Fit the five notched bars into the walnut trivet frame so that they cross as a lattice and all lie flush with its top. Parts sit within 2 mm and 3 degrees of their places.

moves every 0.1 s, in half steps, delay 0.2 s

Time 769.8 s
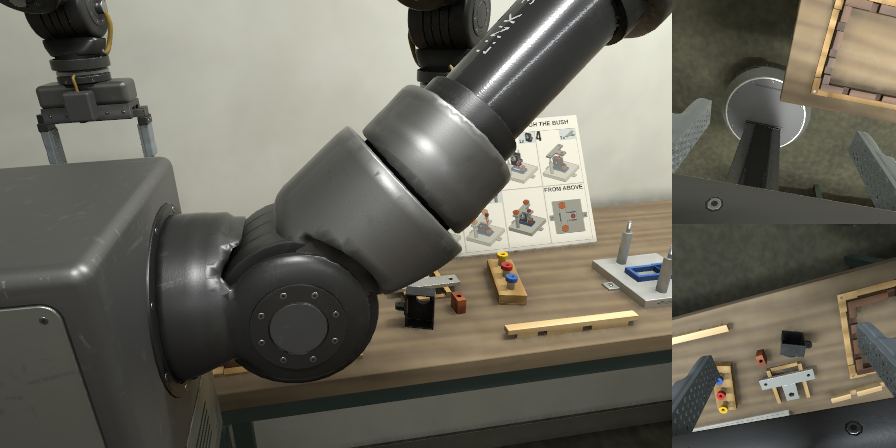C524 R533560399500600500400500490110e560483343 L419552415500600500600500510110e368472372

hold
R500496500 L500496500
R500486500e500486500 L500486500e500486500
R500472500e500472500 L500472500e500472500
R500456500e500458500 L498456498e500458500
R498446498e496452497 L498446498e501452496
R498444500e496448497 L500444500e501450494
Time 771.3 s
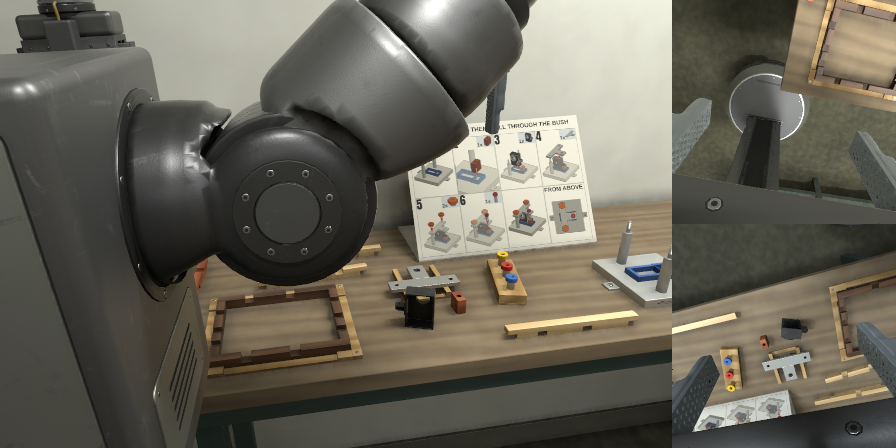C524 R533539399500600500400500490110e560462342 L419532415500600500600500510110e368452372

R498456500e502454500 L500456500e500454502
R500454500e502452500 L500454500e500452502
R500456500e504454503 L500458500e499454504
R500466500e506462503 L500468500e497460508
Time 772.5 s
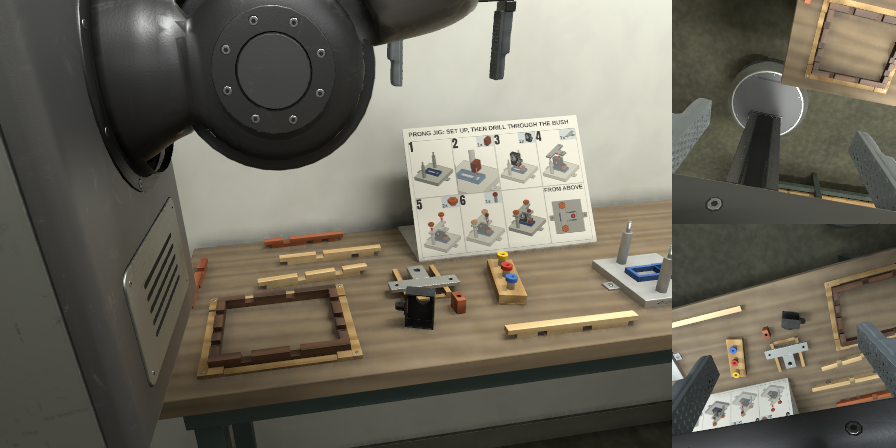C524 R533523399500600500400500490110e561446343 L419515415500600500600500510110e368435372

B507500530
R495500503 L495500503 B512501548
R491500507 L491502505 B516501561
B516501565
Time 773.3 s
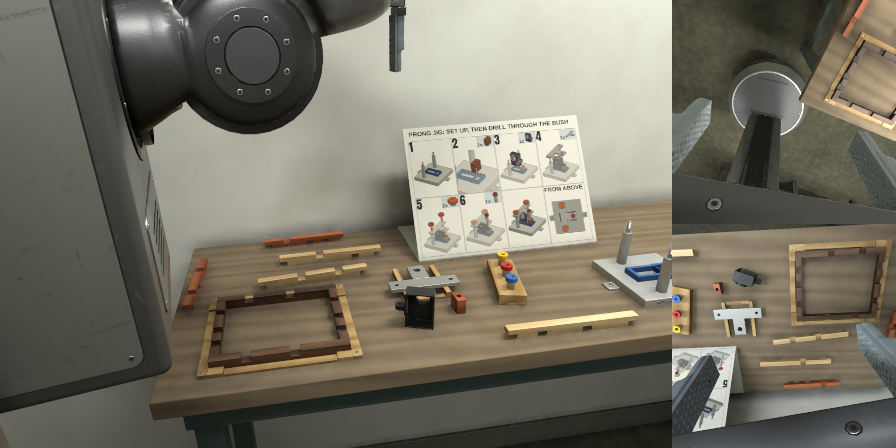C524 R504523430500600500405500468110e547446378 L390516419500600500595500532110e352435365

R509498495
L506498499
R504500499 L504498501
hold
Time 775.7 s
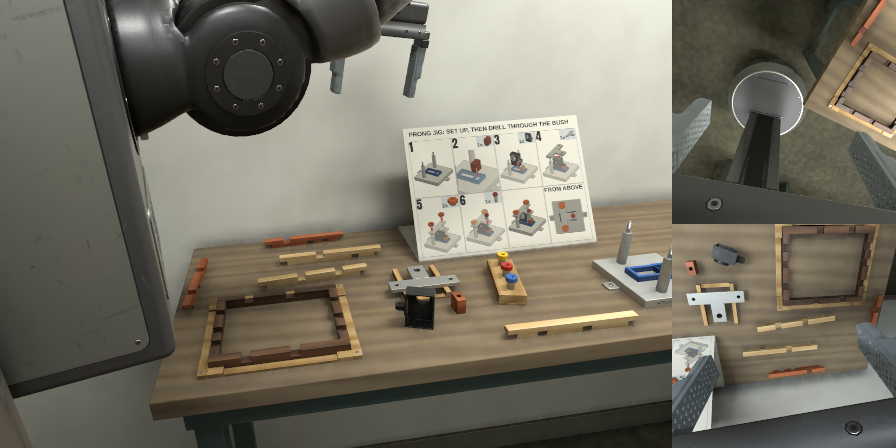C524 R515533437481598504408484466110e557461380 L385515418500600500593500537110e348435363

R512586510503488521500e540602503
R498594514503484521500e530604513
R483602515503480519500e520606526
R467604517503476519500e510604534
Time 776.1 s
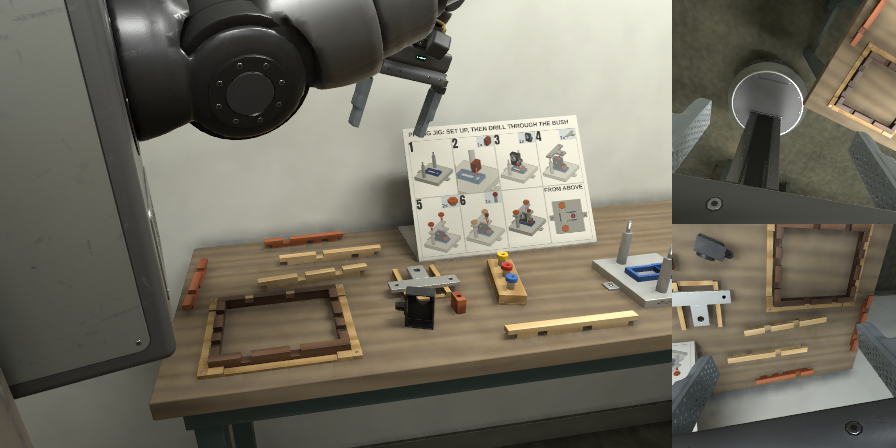C524 R519548439467594504413471459110e566478378 L385515418500600500593500537110e348435363

R454602519504472515500e496598548
R440600520504466513500e486592560
R427594522507462509500e474586569
R421586523509458508500e465572575 Le500500502
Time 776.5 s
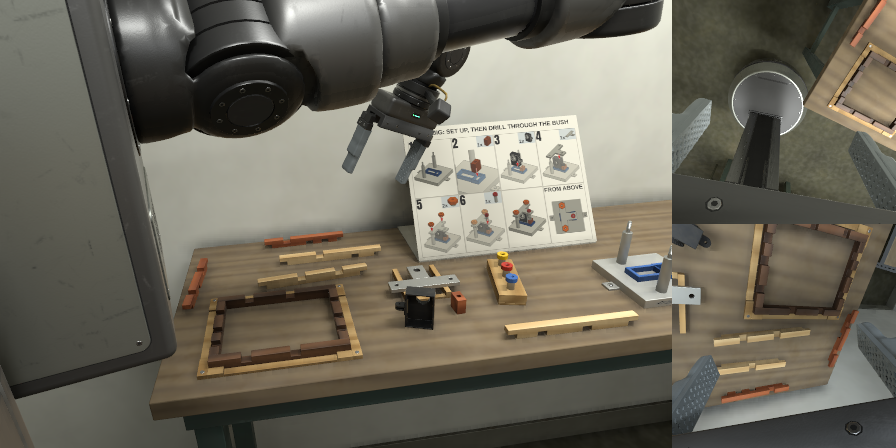C524 R513568442455589499425462445110e568498385 L386515418500600500593500537110e348435363

R417578524510454504500e454562579
R416566528513450498500e444540590
R418560529513448494500e436526593
R432546529516452491500e437510583
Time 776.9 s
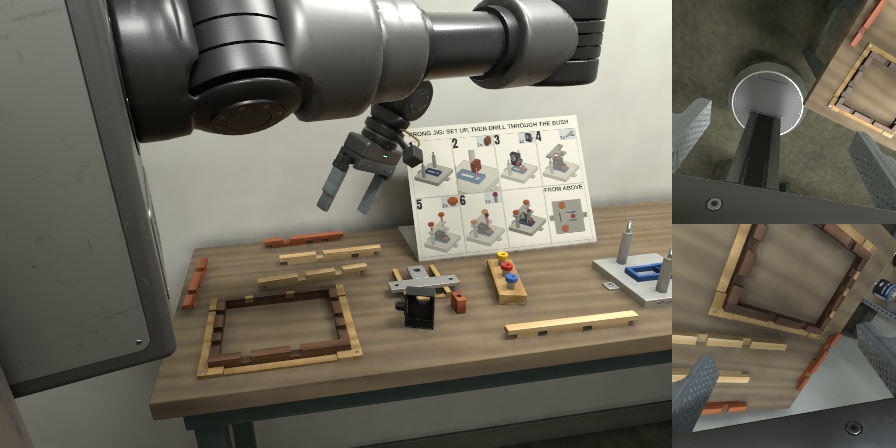C524 R498584447453588491446463425110e563513398 L386515418500600500593500537110e348435363

R440538530516452489500e434498576
R452528534519454485500e433488574
R465516539519456481500e434474568
R475508540520458479500e437466560
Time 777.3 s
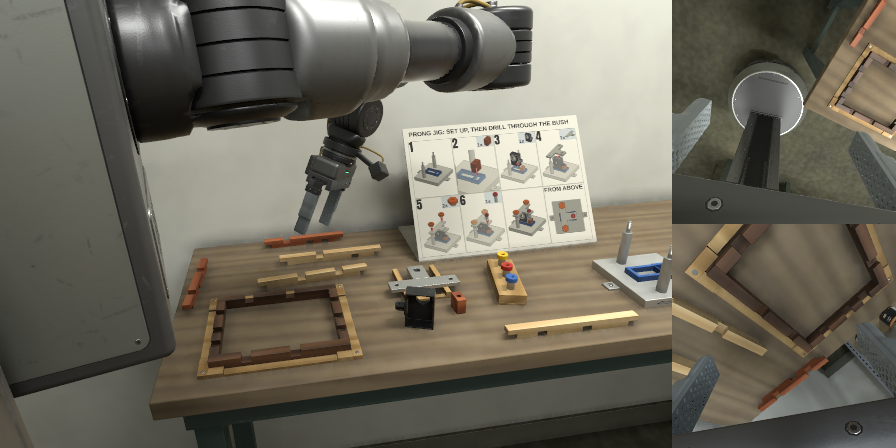C524 R486592452461591485469472409110e550516415 L385515418500600500593500537110e348435363

R485500542518460479500e438456552
R495492544518464479500e444456541
R501486545516468478500e445454537
R507484542516472480500e455460527
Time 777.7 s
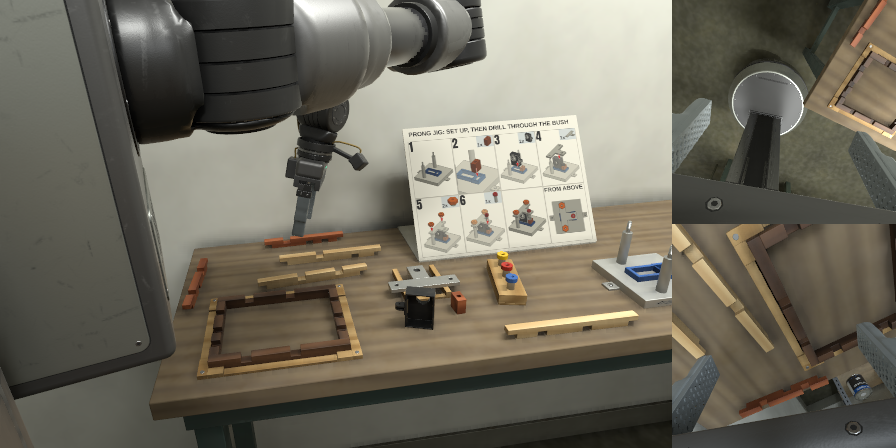C524 R481594461479597488496487401110e538510426 L385515418500600500593500537110e348436363

R508480538513476482500e460458522
R511482532513480484500e469466515
R509480528511484486500e474466512
R510486522508488487500e476476510
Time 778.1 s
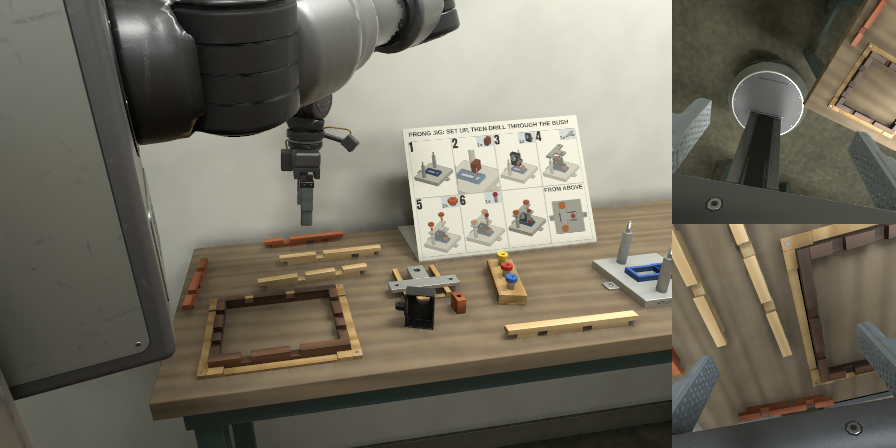C524 R482592468491599494512495401110e529502432 L385515418500600500593500537110e348436363

R506490515505492493500e485484506
R503494509503496496500
hold
hold
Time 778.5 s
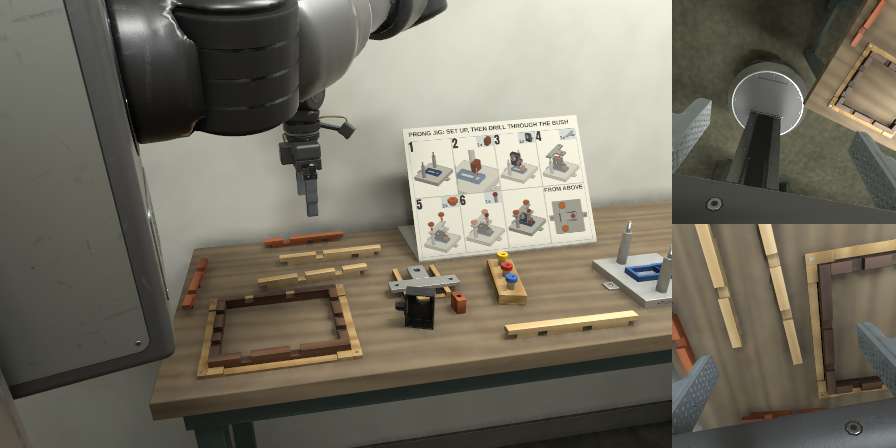C524 R483589473499600499521500402110e525497434 L385515418500600500593500537110e348435363

hold
hold
R500516498500500500460
R500534498500500500460
R500554498500500500460
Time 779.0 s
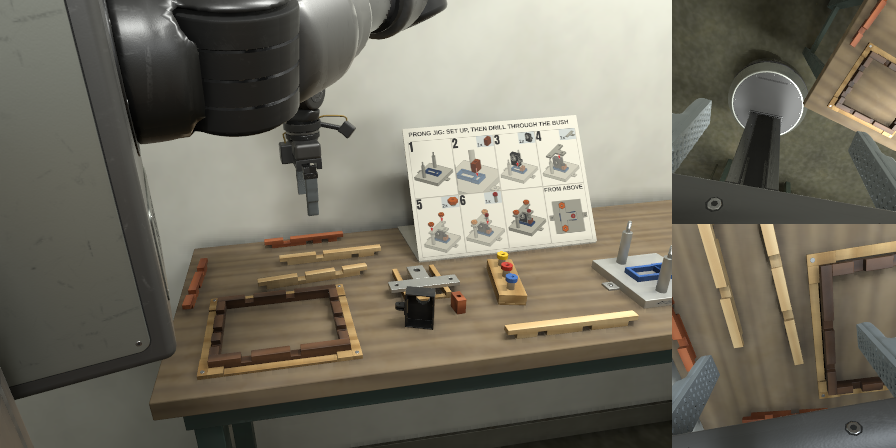C524 R484588473500600500521500402110e524496434 L385515418500600500593500537110e348435363

R498560502500500500460
R500570500500500498460
R500576500502500498464
R498580498
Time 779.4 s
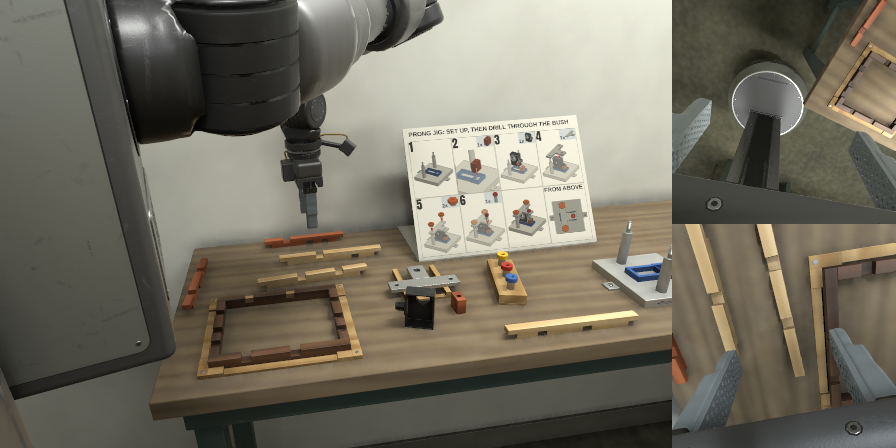C524 R483598473500600499521499402070e523501435 L385515418500600500593500537110e348435363

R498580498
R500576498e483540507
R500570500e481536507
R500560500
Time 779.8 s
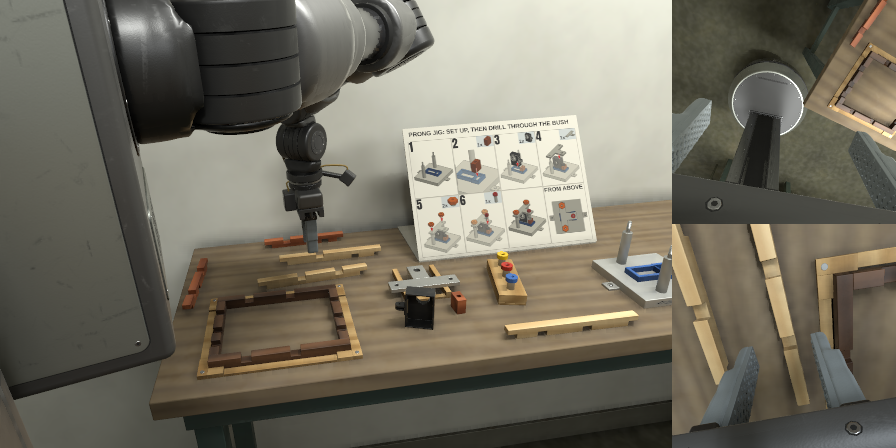C524 R483614473501600500521500402036e520510437 L385515418500600500593500537110e348435363

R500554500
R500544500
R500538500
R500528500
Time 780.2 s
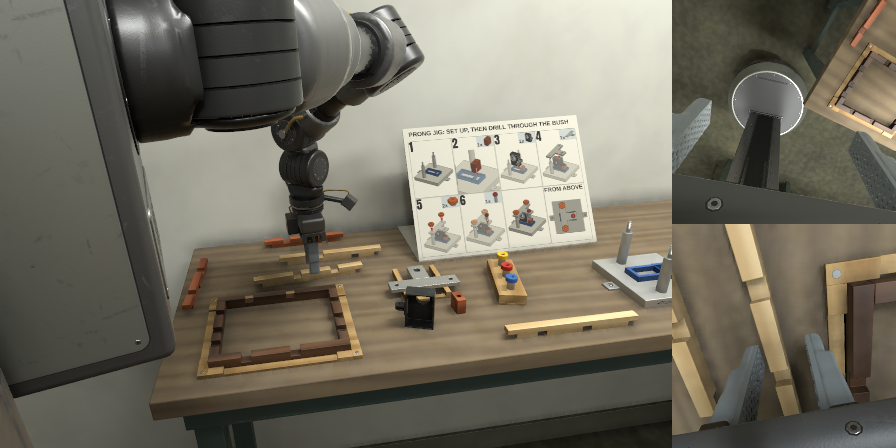C524 R483624473501600500521500402034e517517438 L385515418500600500593500537110e348435363

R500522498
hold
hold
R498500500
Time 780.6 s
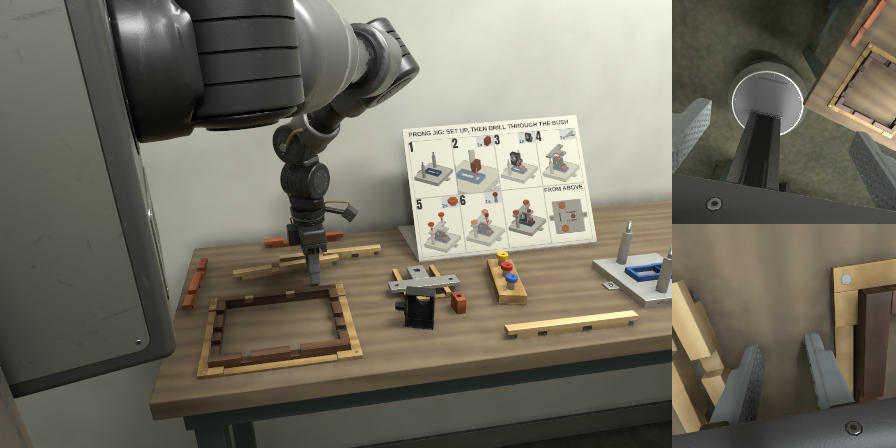C524 R484631473501600500521500402034e515521438 L385515418500600500593500537110e348435363

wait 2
R500476500
R493454503
R472440522500500502500
R447452540498498502500
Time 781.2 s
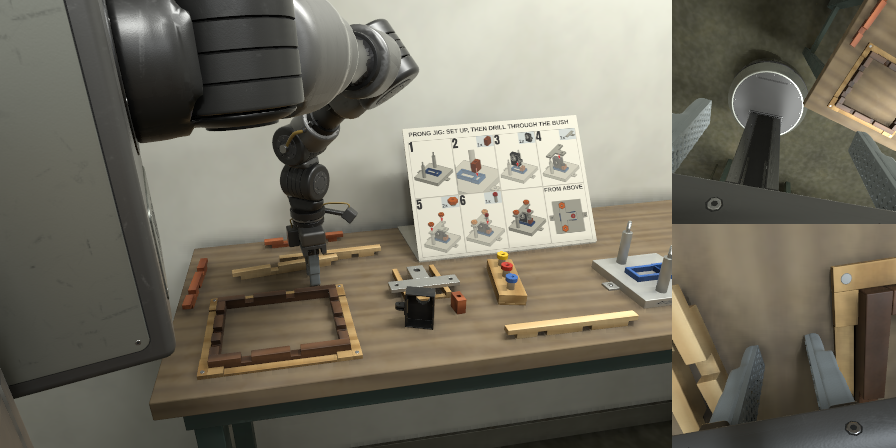C524 R483630473501600500521500402034e515521438 L385515418500600500593500537110e348435363

R428478553
R424506552e402510528
R445534539500498498500
R470548523
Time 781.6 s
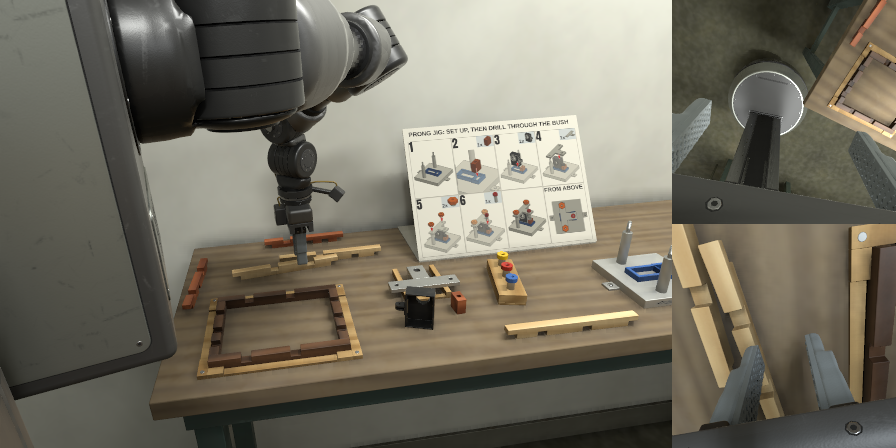C524 R475621479499600500522500402034e509517441 L386515417500600500593500537110e348435363

R493548507
R502536498
R502532498
hold
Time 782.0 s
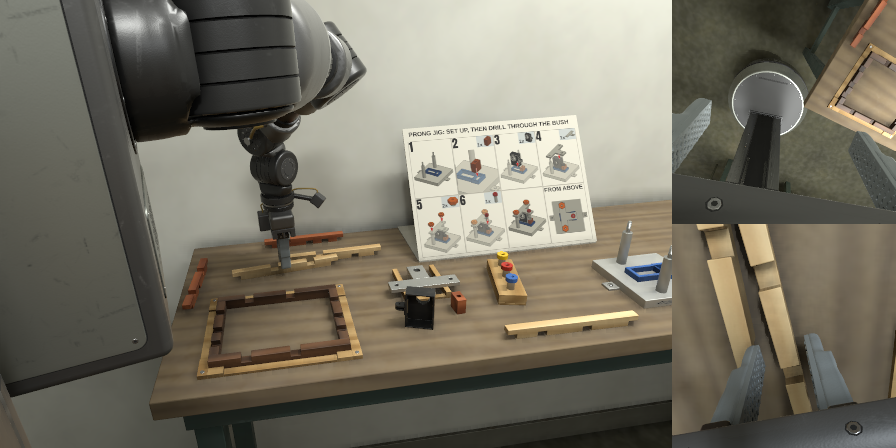C524 R468627484501600500522500403033e496521443 L385515418500600500593500537110e348435363

hold
hold
hold
hold
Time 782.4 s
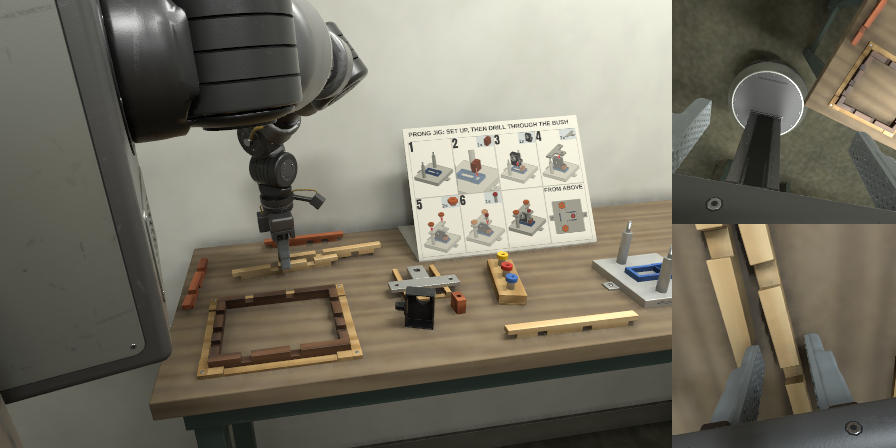C524 R467627484501600503522503403033e497522443 L385515416500600501593500537110e348435363

hold
hold
hold
hold
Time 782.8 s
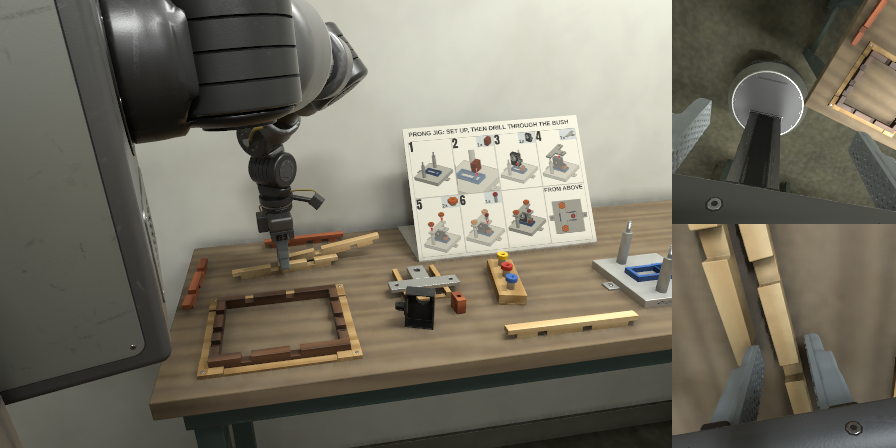C524 R467627484500600503522503403033e497522443 L385515416500600501593500537110e348435363

hold
hold
R516528501
hold
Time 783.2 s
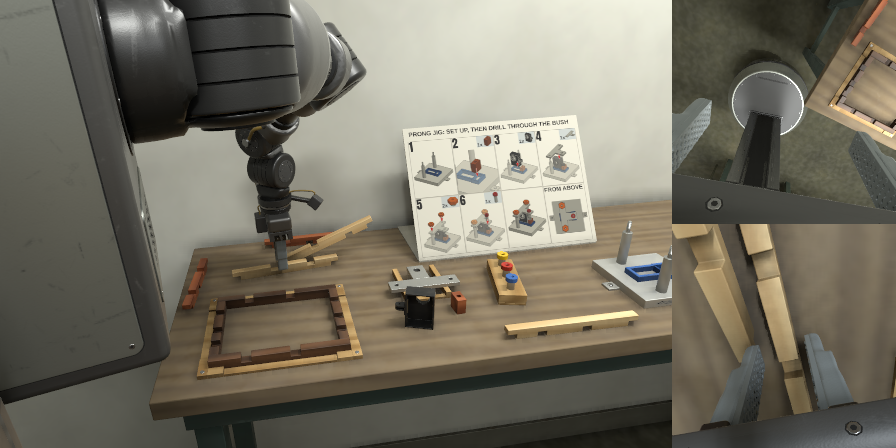C524 R466628484499600503523503403033e496522443 L385515416500600501593499537110e348435363

R511522496
R511516496
R511510496
R511506496
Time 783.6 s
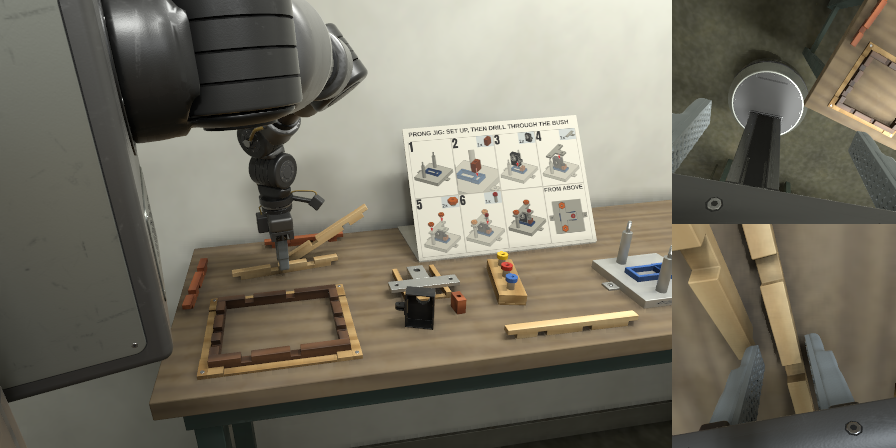C524 R466628485500600503523503403034e497522443 L385515417500600500593500537110e348435363

R511504496
R509502495496500499500
R505500495
R503498496
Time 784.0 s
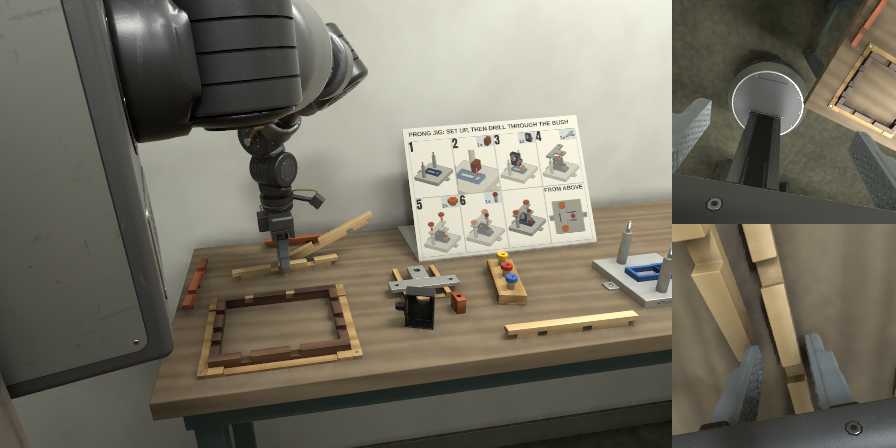C524 R467628485500600502523502403034e497522443 L385515418500600500593500537110e348435363

R500494498
R500490498
R494486497
R485482495
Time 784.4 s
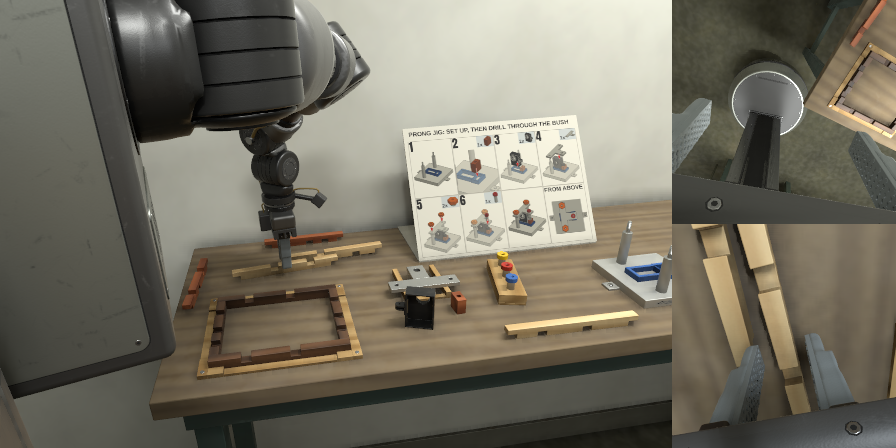C524 R468627484500600500523500403034e497521443 L385515418500600500593500537110e348435363

R469484493
R455490488
R451496488
R461500489
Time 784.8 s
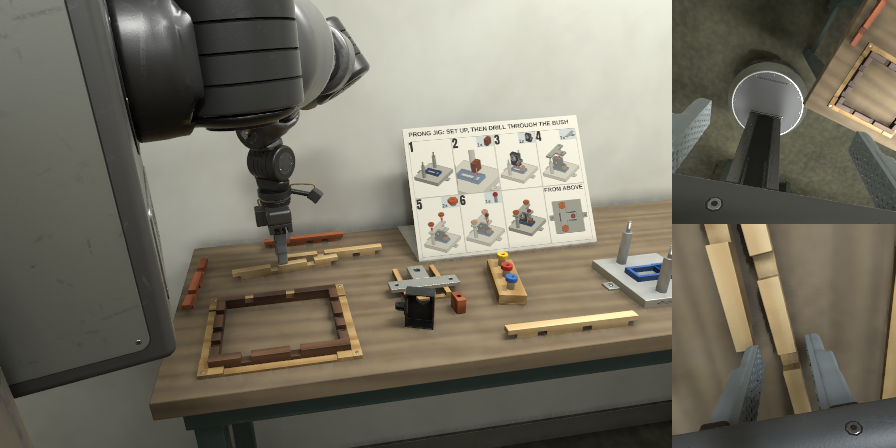C524 R465624484500600500523500403034e497519444 L385515418500600500593500537110e348435363

R475500494
hold
hold
hold
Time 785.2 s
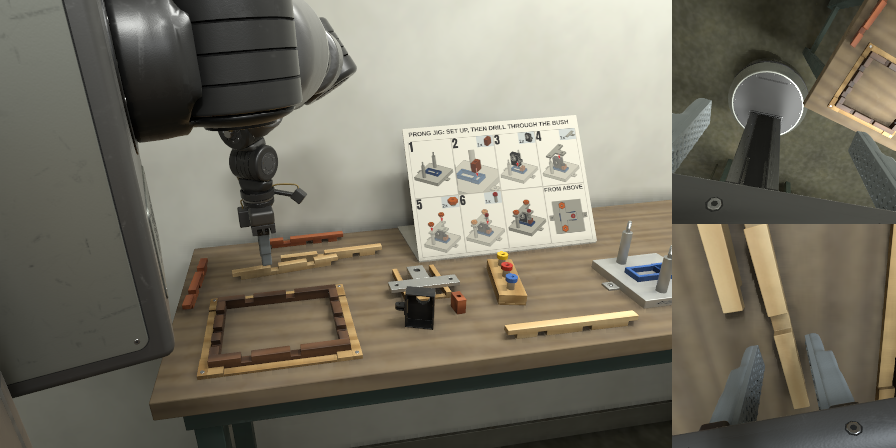C524 R458623482500600500523500403034e492520444 L385515418500600500593500537110e348435363

hold
R500520500
R500538498
R500544498
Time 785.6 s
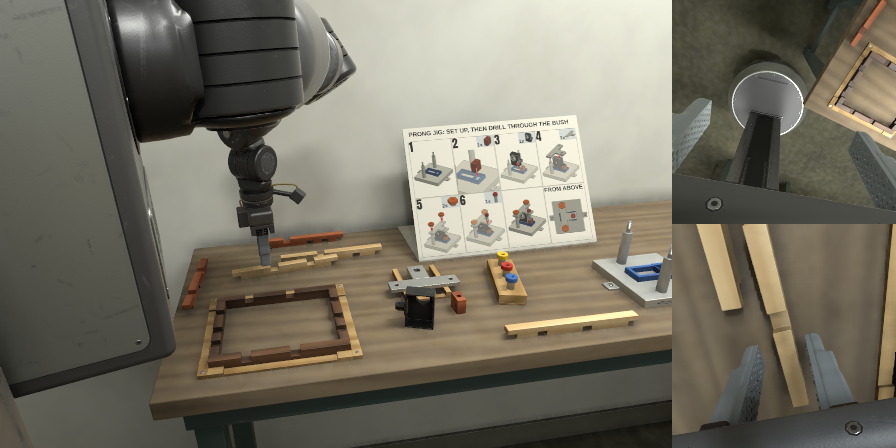C524 R457623482500600500523500403034e492520444 L385515418500600500593500537110e348435363

R500534500
R502518500
hold
R500500500
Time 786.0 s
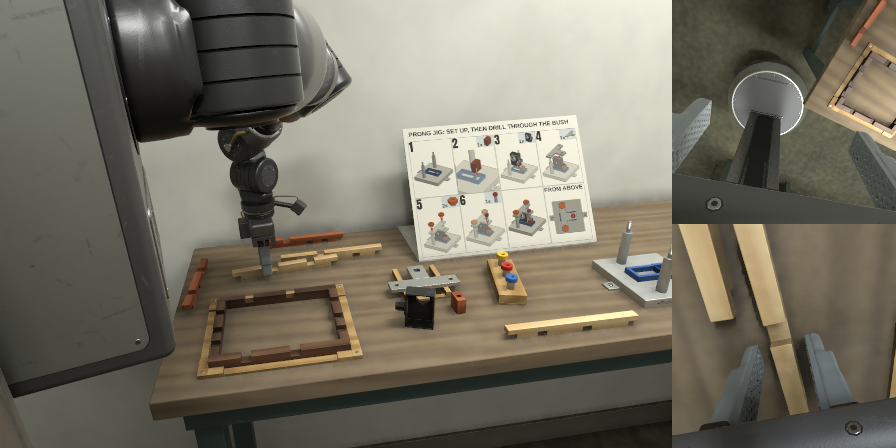C524 R457630482500600500523500403034e490525444 L385515418500600500593500537110e348435363

hold
hold
R500500500500500500466
hold
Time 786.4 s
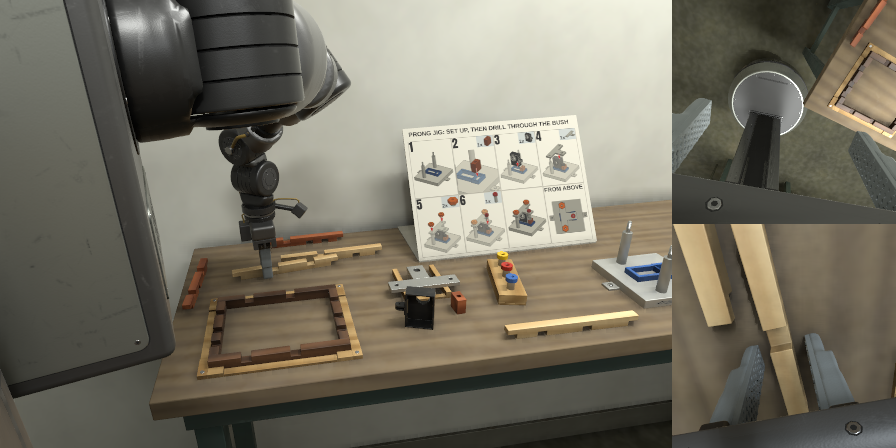C524 R458631482500600500523500403034e490525444 L385515418500600500593500537110e348435363

hold
hold
hold
hold
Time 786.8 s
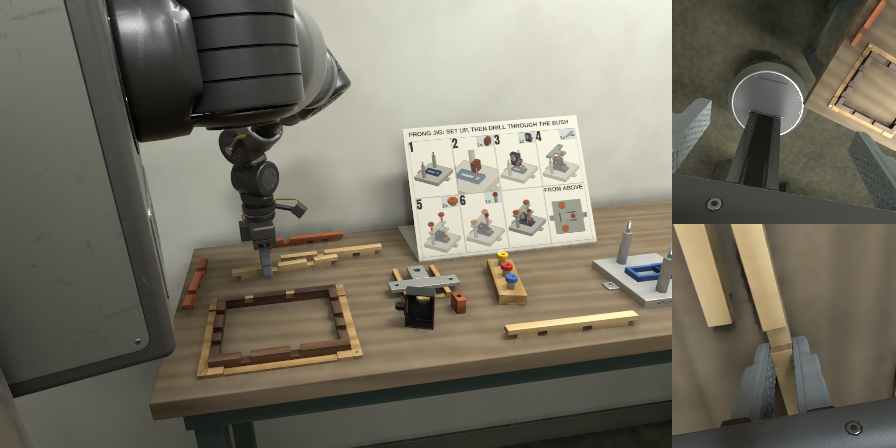C524 R458631482500600500523500403015e490525444 L385515418500600500593500537110e348435363

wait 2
R500474500
R500448498500496500500e515454505
R504424489500480500500e532436503
R511420473500458500500e542430501
R517436462500438500500
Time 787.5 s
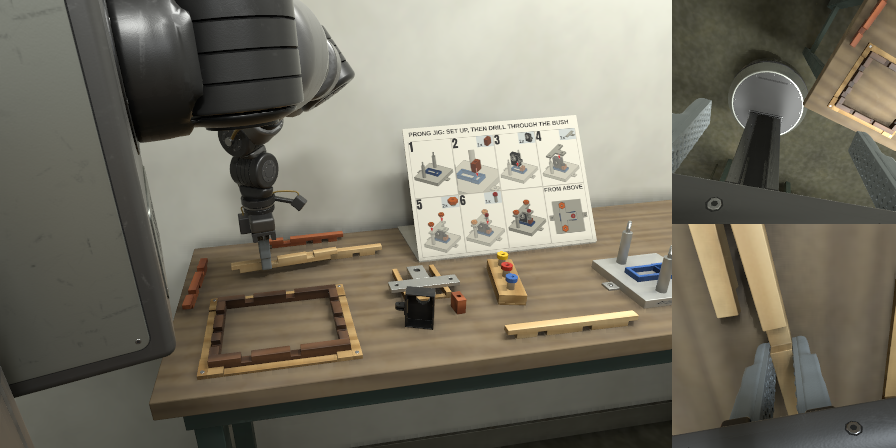C524 R458627482500600500523500403015e492522444 L385515418500600500593500537110e348435363

R520456457498426500500
R522474453498420500500
R522478455498420500500e542478491
R522482453500422500500e543484487
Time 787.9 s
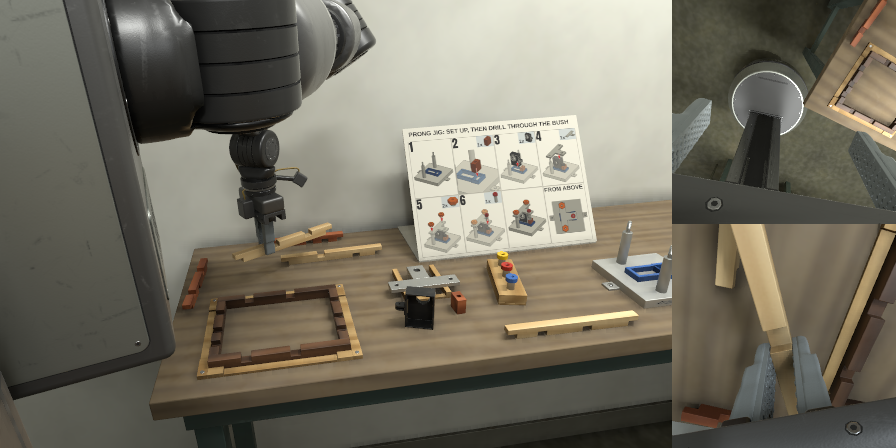C524 R461614475500600500561500421015e500511444 L385515418500600500593500537110e348435363

R520484453500422500500
R521484451500420500500e537486488
R520484453498420500500e539492488
R520486453498420500500e545506485
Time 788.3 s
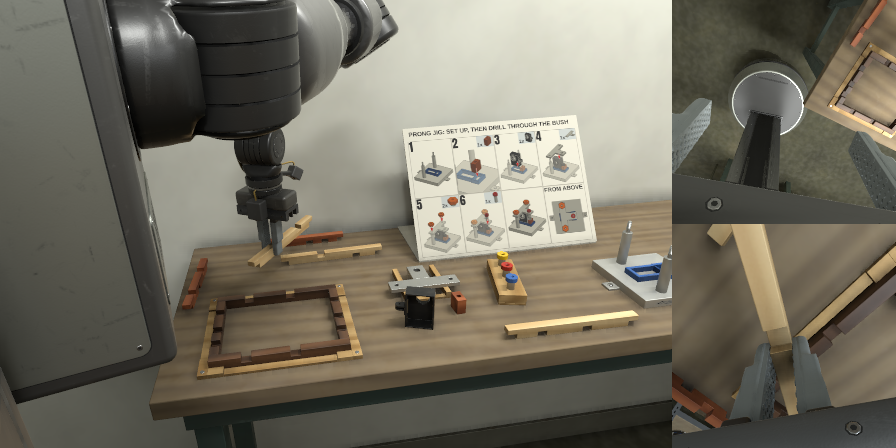C524 R465611466500600501593500462015e508506442 L385515418500600500593500537110e348436362

R522490453498420500500e543506485
R522490453500418500500
R520488455500420500500
R520492453500420500500
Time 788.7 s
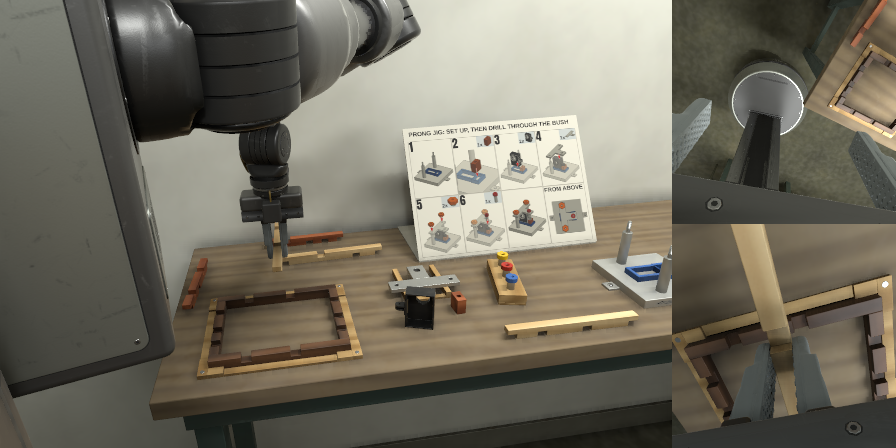C524 R469608457500600500599500515015e516506439 L385515418500600500593500537110e348435363

R520492453500420500500
R520494453498420500500e535508484
R520494455498422500500
R522496453498420500500
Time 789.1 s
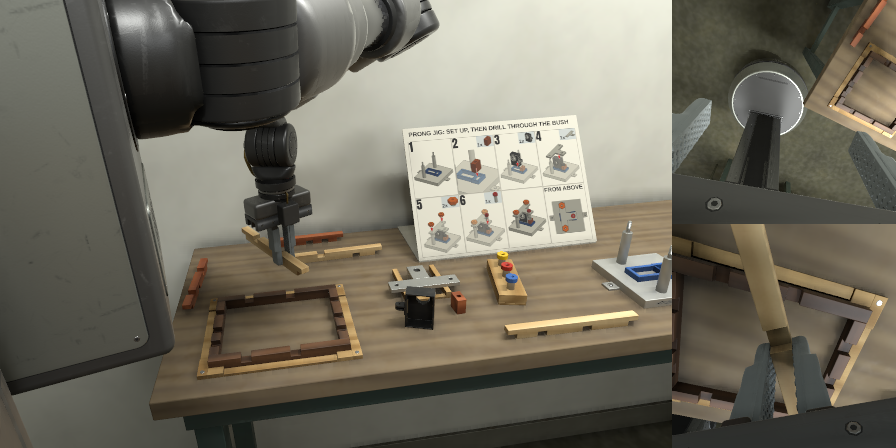C524 R473607448500600500577500563015e522505436 L385515418500600500593500537110e348435363

R522496455500420500500
R520500455500424500500
R518504456500428502500
R515508462498438502500
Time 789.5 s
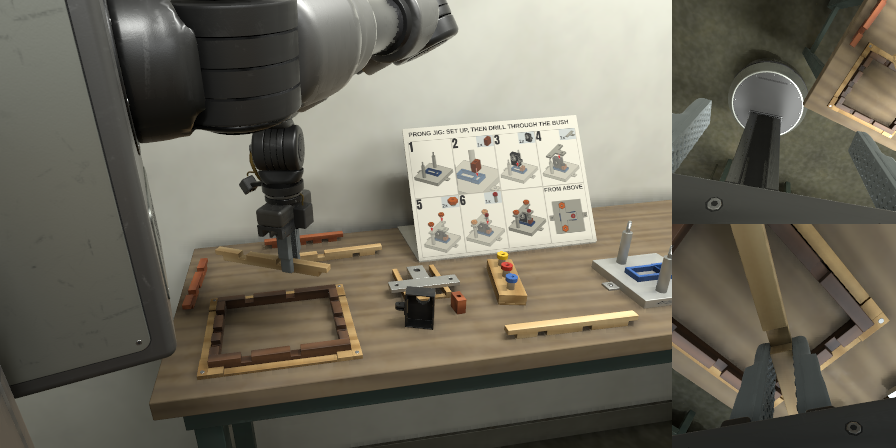C524 R477606439500600500535500594015e528506433 L385515418500600500593500537110e348435363

R513510470498450500500
R510512477500464500500
R507512485500474500500
R503508492500486500500
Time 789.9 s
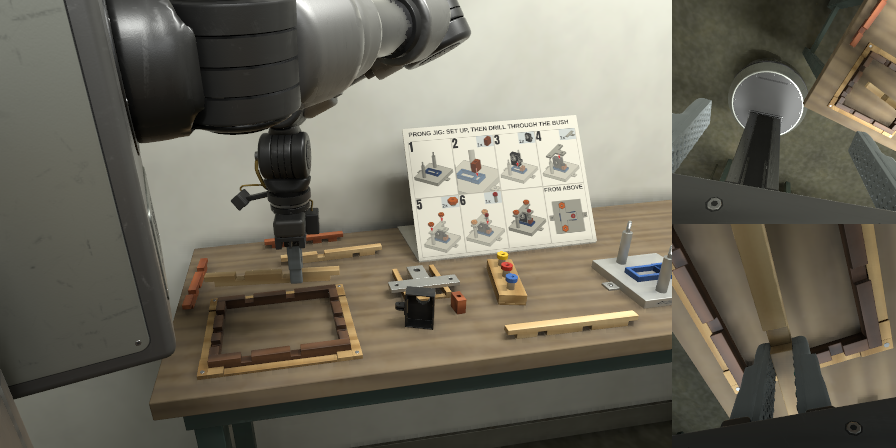C524 R480607432500600500496500600015e531507431 L385515418500600500593500537110e348435363

R501502496500494500500
hold
R500498500
hold
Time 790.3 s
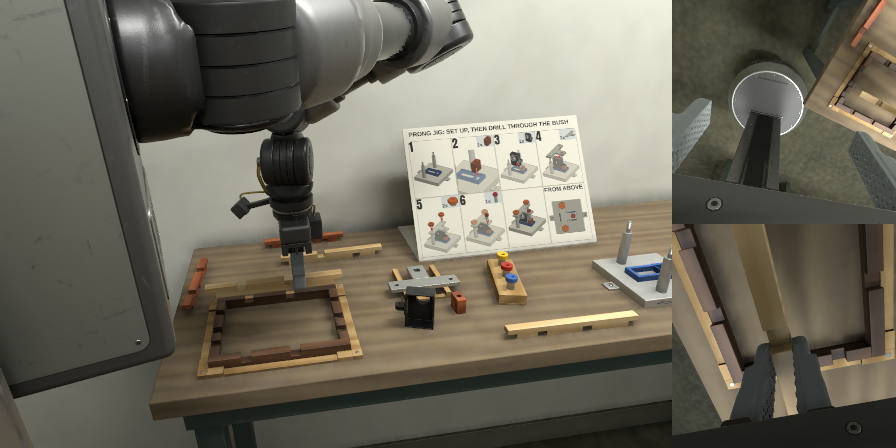C524 R480609431500600500487500599015e532508430 L385515418500600500593500537110e348435363

R500512500
R498538500
R498560500
R498570500
R500562500
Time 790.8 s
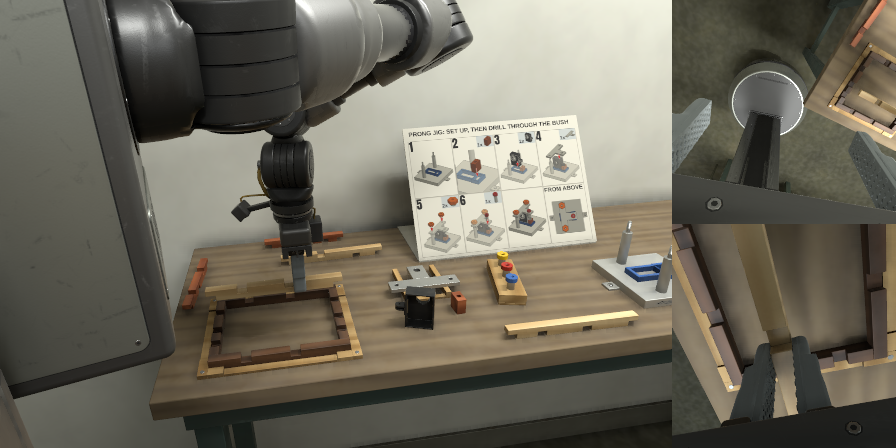C524 R480611431500600500487500599015e532510431 L385515418500600500593500537110e348435363

R500546500
R500528500
hold
R500502498502500500500
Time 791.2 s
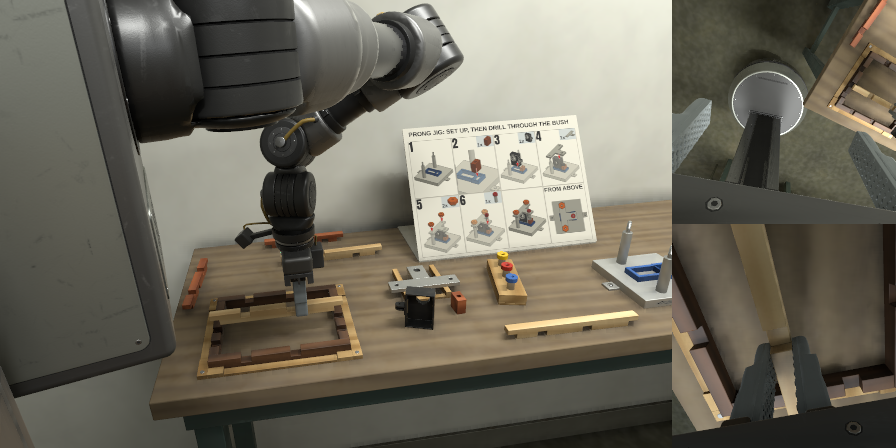C524 R480623431500600499487501599015e529518432 L385515418500600500593500537110e348435363

hold
hold
R500500500
R500504500
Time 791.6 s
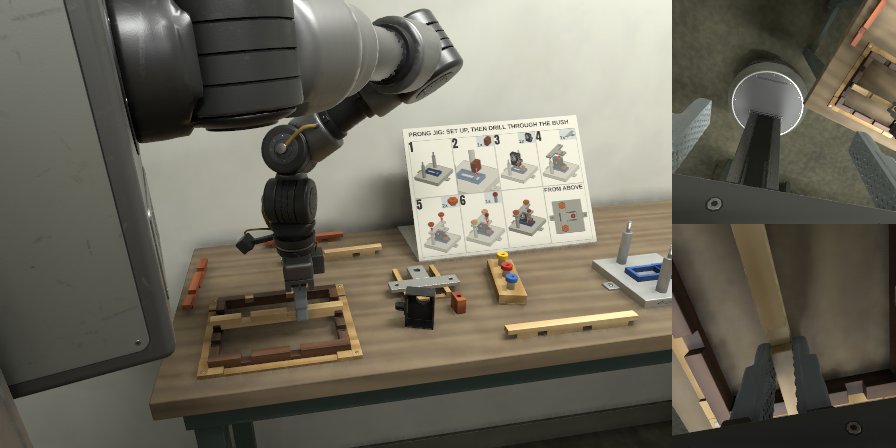C524 R480625431500600500487500599015e529519431 L385515418500600500593500537110e348435363

R500508500500500502500
R500512500
R500512500
R500512500
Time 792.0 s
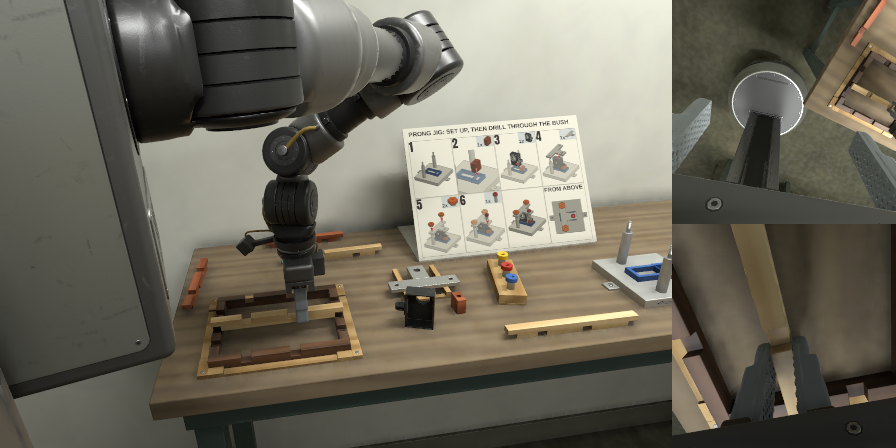C524 R480626431500600500487500599015e529519431 L385515418500600500593500537110e348435363

R502512500
R502508500
R500506498
R498502498
